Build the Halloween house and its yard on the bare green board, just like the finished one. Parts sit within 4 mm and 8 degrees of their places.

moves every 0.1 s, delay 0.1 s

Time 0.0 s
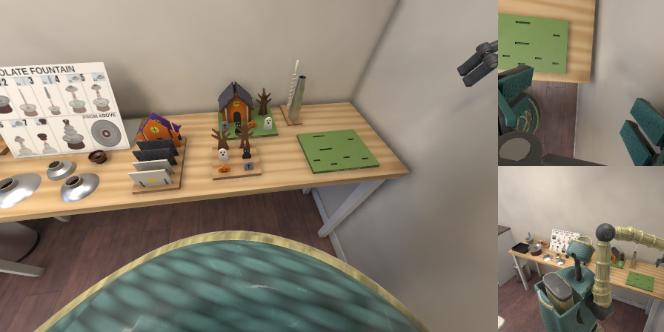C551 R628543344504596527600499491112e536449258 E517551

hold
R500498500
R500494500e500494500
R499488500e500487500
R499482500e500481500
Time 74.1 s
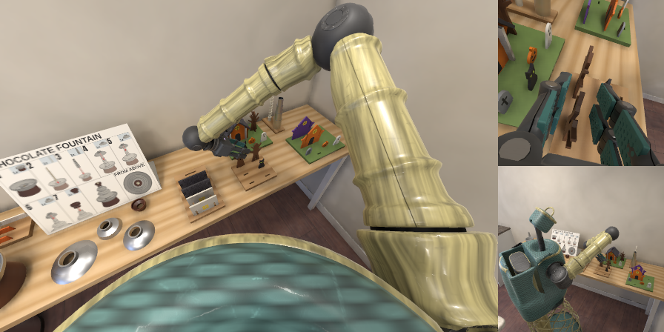C551 R492643388567564537549499413036e547531361 E499551

hold
hold
hold
R500499499500500500464
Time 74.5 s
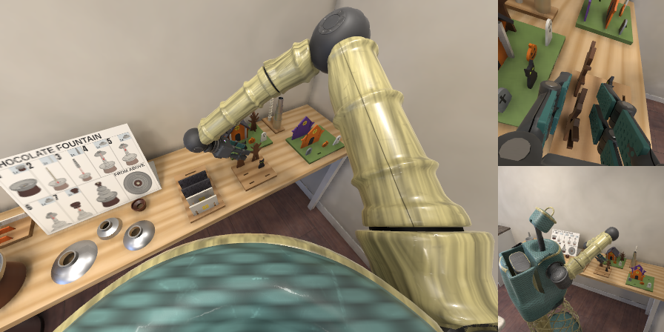C551 R492645388567564537549499413036e547532361 E499551

hold
R500500500
hold
hold
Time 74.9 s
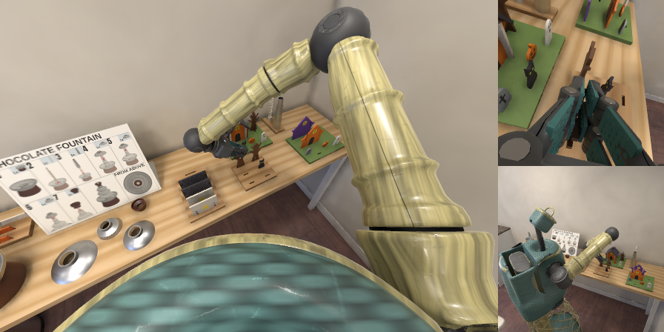C551 R492645388567564537549499413005e547532361 E499551

hold
R500495500
R500486500
R501474500
R502462500
R503454501
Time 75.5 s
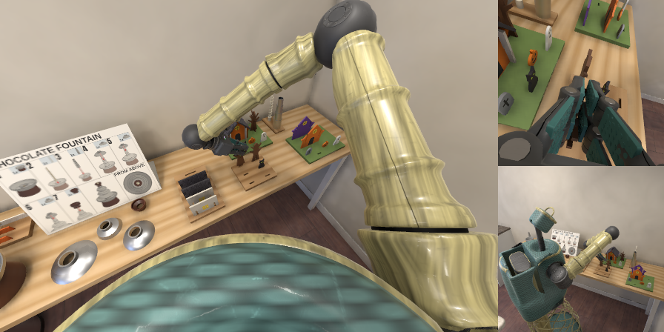C551 R492639388567564537549500413005e548528360 E499551

R506450503
R512450506e516460481
R519452510e515456477
R526459514e522465480
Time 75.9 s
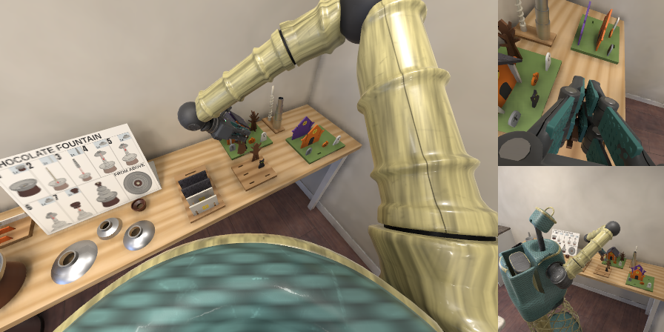C551 R495618390567564537549500413005e555513353 E499551

R534470519
R542485523
R546498525
R545507524
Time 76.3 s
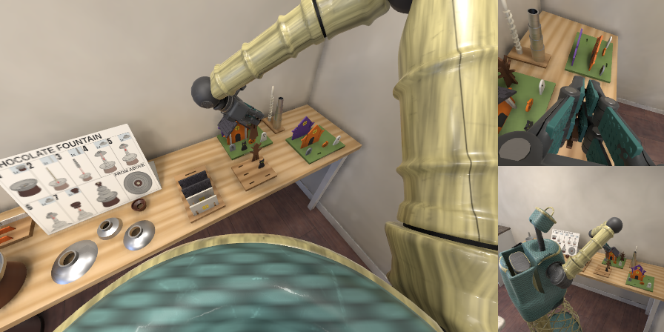C551 R510605398567564537549499413005e568502347 E499551

R544511524
R544513524
R545514524
R545514524
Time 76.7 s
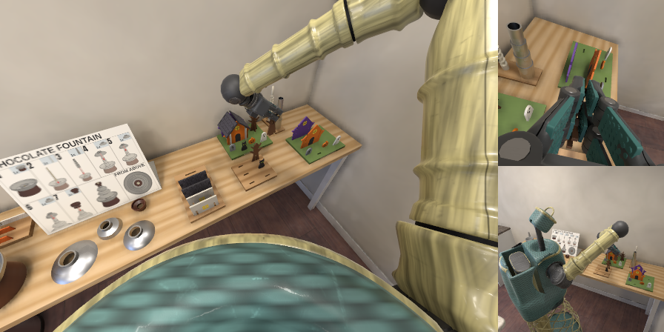C551 R530609408567564537548499413005e582505346 E499551

R545514524
R544514524
R544514524e529514497
R544514524
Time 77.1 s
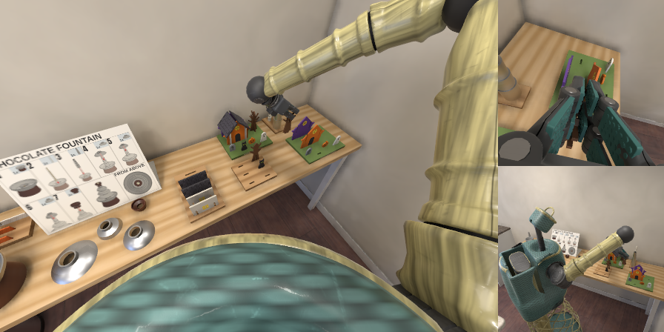C551 R549615419567564537549499413005e594509345 E499551

R544514524
R544513524
R544513524
R545514525
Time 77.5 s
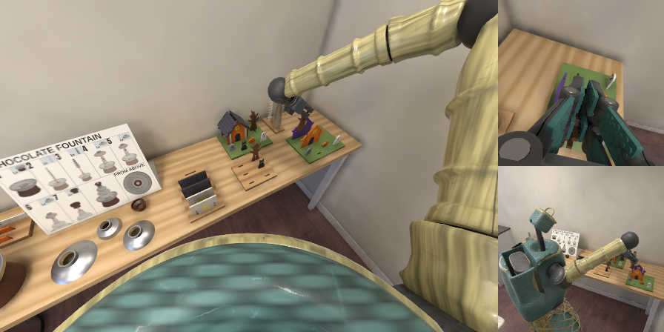C551 R569621429567564537548499413005e605515343 E499551

R544514524
R544515524
R543516524
R541517523
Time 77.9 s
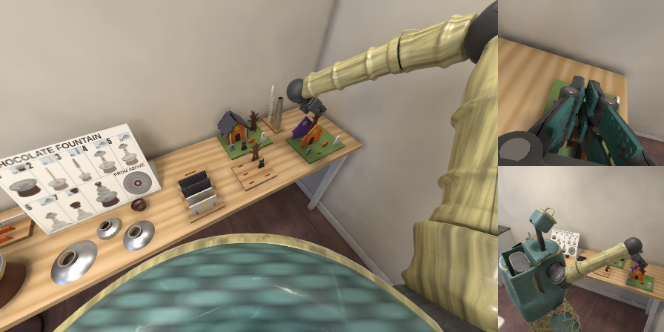C551 R589628440567564536548499412005e613522343 E499551

R536519520
R527518515
R515517508
R505512503
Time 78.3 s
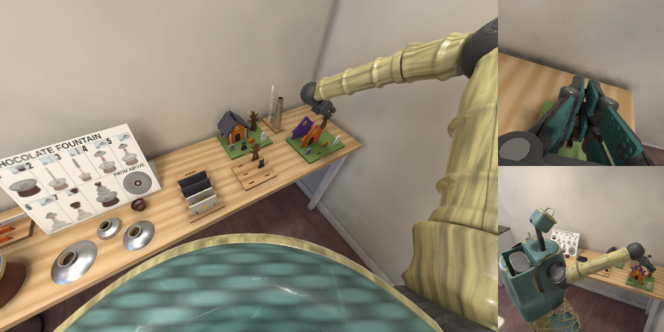C551 R605636448567564536548499413005e617529343 E499551

R500505500501500500500
hold
hold
R499500500
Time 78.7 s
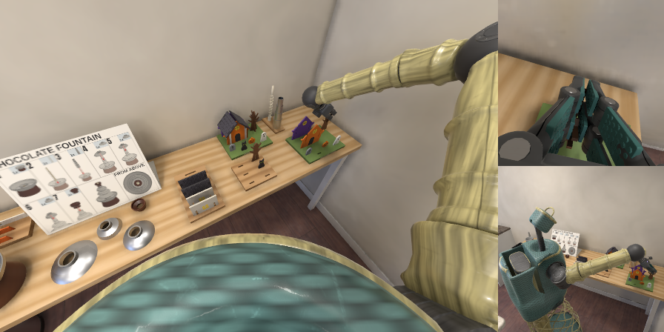C551 R606639449567564537549500413005e617531344 E499551

hold
hold
R498499500
hold
